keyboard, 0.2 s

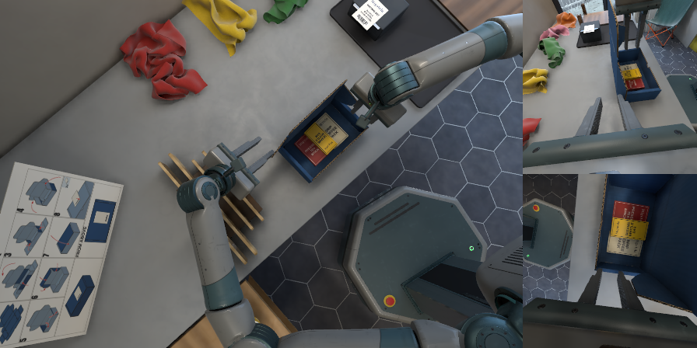R 276 1020 265, 0 100 0, -69 0 73, 36. L 6 979 167, 52 69 50, 69 0 -72, 37. Base. Camera 1858, 0 99 10, 100 0 0

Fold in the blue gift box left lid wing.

L> d21 s2 i1 l1
